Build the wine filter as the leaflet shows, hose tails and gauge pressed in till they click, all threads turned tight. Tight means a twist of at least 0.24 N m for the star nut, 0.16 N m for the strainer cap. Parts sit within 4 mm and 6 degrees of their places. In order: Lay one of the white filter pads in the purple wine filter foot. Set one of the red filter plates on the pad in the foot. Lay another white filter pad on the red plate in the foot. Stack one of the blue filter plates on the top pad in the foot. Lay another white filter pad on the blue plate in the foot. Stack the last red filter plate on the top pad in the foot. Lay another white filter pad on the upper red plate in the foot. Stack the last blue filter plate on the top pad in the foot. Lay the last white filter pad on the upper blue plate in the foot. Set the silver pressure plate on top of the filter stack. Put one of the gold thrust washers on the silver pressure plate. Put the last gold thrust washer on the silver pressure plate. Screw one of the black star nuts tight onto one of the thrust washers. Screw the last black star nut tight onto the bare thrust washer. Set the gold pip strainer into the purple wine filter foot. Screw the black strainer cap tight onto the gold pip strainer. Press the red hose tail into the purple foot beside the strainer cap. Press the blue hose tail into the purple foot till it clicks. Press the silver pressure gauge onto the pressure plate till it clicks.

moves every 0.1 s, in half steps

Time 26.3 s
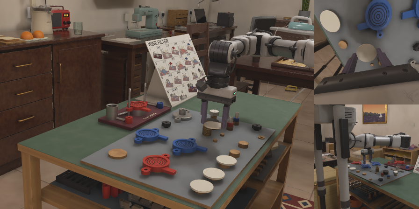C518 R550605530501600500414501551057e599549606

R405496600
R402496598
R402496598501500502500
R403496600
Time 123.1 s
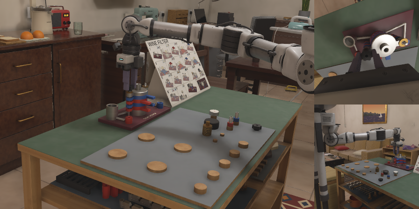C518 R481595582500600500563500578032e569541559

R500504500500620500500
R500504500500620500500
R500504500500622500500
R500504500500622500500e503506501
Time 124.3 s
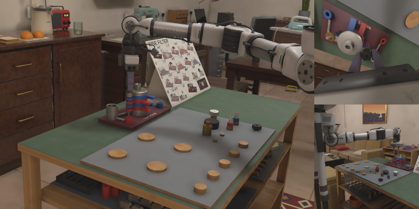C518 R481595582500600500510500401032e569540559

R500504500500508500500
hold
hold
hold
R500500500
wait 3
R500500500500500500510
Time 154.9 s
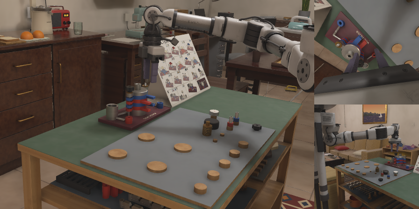C518 R503586580499600500555501417046e589536566

R639532484499402498500
R638534482499402498500
R641536483499402498500
R641534483499402498500
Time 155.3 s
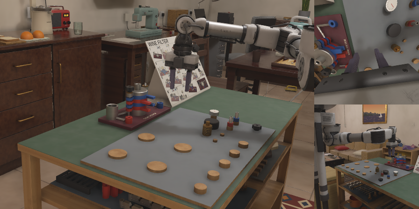C518 R530592577500600501595501469046e617540568

R641534483497402499500
R639534484497402499500e635532464
R639534484499402498500e632532454
R639534484499402498500
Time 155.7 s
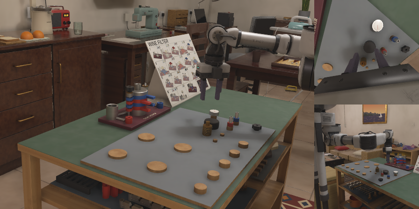C518 R558598574499600501594500535046e645546561

R638534482499402498500
R637532485499402498500
R633532485499406498500
R624530485497414499500
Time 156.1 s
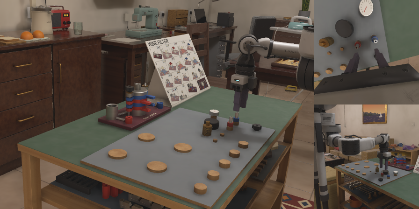C518 R585605571500600501552500585046e669550545

R603528488497426499500
R581526490499440498500e555514434
R551528493500462500500
R528530496500480500500
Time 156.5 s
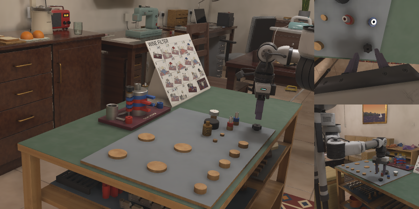C518 R599610569499600500519500598046e681553531

R509524500
R503516501
hold
hold
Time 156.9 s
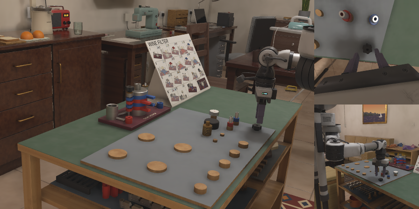C518 R600613569500600500518500598046e682555529

hold
R500500500
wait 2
R497508504
R496516505
R496528505
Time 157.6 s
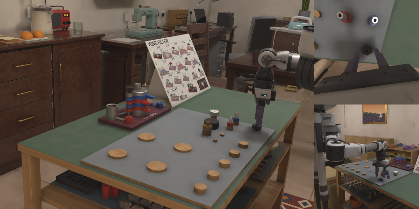C518 R600615569500600500518500598046e682555530

R497534504
R499532503
R501524502
R500512500
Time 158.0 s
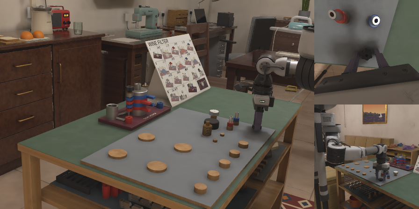C518 R599621570500600500518500598046e681558530

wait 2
R500500500500500500460
R500500500500500500460
R500500500500500500460
hold
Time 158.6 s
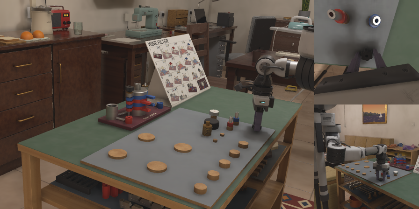C518 R599621570500600500518500598032e681558530

R500500500500500500468
hold
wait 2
R500488500
R498472501500498500500
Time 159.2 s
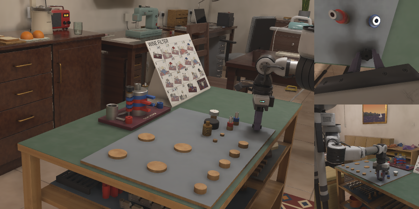C518 R599620570500600500518500598032e681558530

R488450504500490500500
R472434511500480500500
R443434521500462500500e457472555
R417444531500442500500
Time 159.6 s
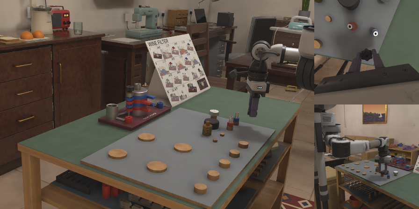C518 R592608573500600500499500600032e677552536

R393460537500424500500
R381468541500416500500
R375472542500412500500
R374472545500412500500
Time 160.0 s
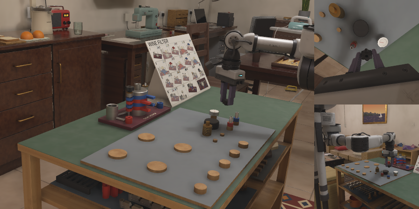C518 R568601581500600500444501583032e658547553

R374472545501412502500
R374472545501412502500
R374472545501412502500
R374472545500410500500e375492533
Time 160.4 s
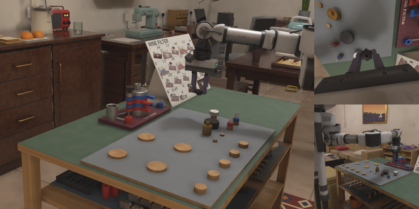C518 R543596590500600500407500536032e633544565

R374472545501410502500
R374474545501412502500
R375474547503412501500
R377472546503412501500
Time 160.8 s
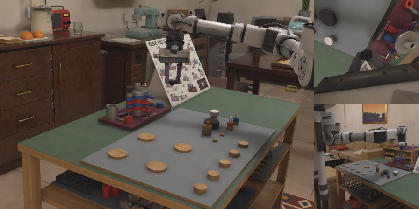C518 R518590598500600499403500475032e606541568

R385474544501416502500
R393476542501422502500
R410484535503434501500
R429492529503448501500
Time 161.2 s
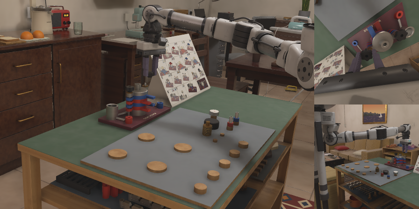C518 R497586605500600499428500431032e579537563

R457508521503468501500
R480518513502484499500
R495522507
R499514503
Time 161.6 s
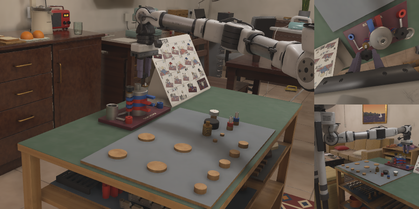C518 R493589607500600500436500423032e569538559

hold
hold
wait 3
R507506496
R514512492
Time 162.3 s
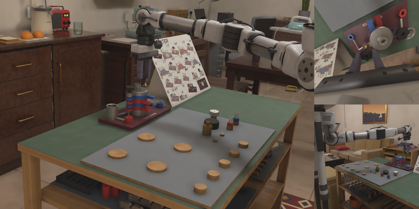C518 R493590607500600500436500424032e570539560

R514518492
R510520493
R504520495
R502518499
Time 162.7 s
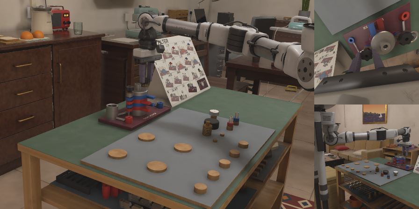C518 R495593606500600500436500424032e574541562

hold
hold
hold
R501504502500500500500
R501504502500520500500
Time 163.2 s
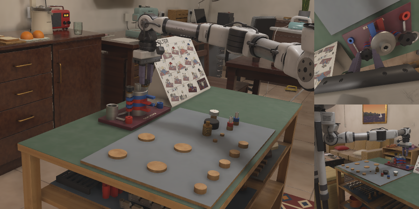C518 R495595606500600500436500424032e574541562

R501504502500564500500
R501504502500602500500
R501504502500618500500
R501504502500620500500
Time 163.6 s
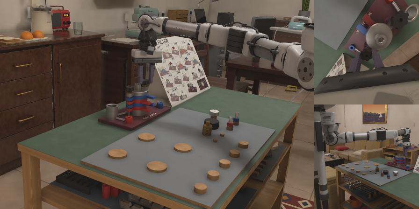C518 R495595605500600500404500470032e574541562

R501504502500622500500
R504504503500622500500
R504504503500622500500
R504504503500622500500
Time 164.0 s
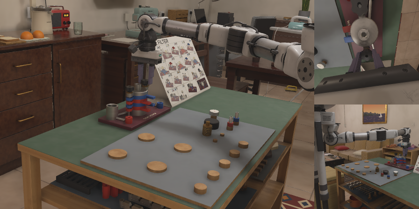C518 R495595605500600500413500550032e574541562

R504504503500622500500
R504504503500622500500
R504504503500620500500
R505504502500620500500
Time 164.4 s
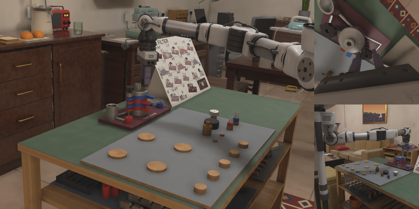C518 R495595606500600500478500598032e574541562

R504504500500622500500e506508503
R504504500500622500500
R504504500499622498500
R504504500499622498500
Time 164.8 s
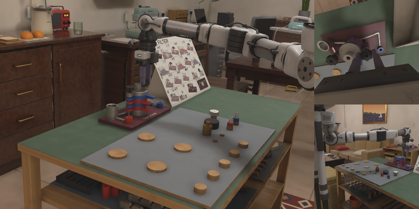C518 R495595606499600500557500582032e574541562

R504504500499622498500
R504504500499620498500
R504504500499620498500
R504504500498622501500
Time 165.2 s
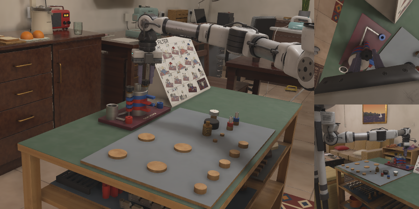C518 R495595606500600500599500515032e574541562

R504504498498622501500
R502504499498622501500
R502504499498620501500
R502504499498622501500
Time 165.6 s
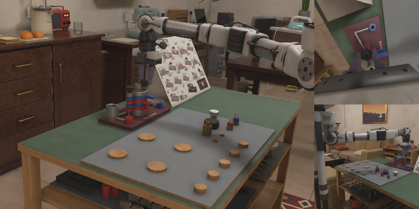C518 R495595606500600500578500437032e574541562

R502504499500622500500
R502504499500622500500e503510501
R502504499500620500500
R502504499500600500500
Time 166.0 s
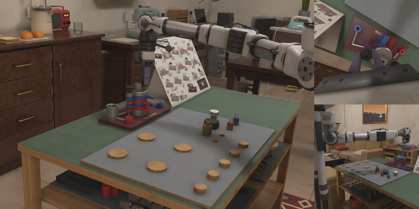C518 R495595606500600500507500400032e574542562

R501504502500558500500
hold
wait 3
R500500500
hold
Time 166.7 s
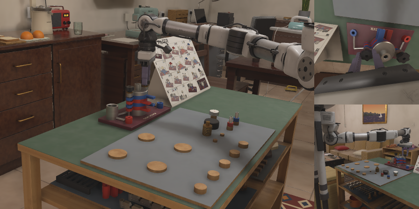C518 R495595606500600500481500402032e574542562

hold
hold
R500500500500500500510
hold
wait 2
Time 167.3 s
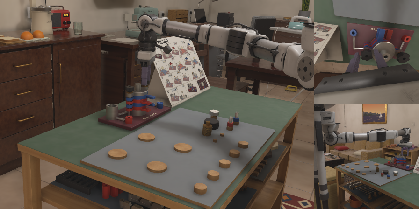C518 R495595606500600500481500402042e574542562

R500502500500482500500
R501502502500440500500
R501502502500402500500
R501500502500384500500
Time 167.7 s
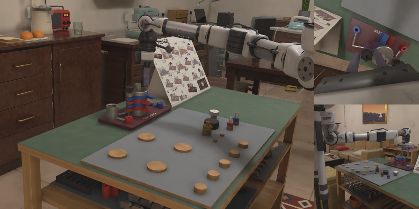C518 R495595606500600500517500401042e574542562

R500500500500380500500
R500500500500378500500
R499500498500378500500
R500500500500380500500
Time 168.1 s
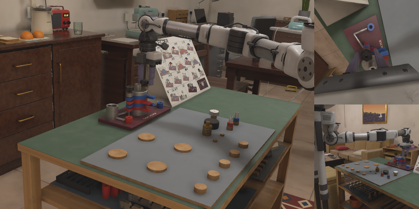C518 R495595606500600500584500446042e575542562

R500500500500380500500
R500502500500380500500
R500502500500380500500
R500500500500380500500
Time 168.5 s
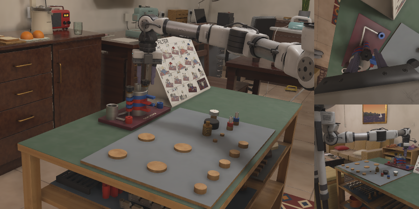C518 R495595606500600500597500525042e575542562

R501500502500378500500
R500500500500378500500
R500500500500380500500
R500500500500380500500
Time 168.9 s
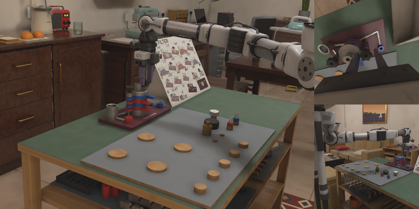C518 R495595606500600500546500589042e575541562

R500500500500380500500
R500500500500378500500
R499500498500378500500
R500500500500378500500
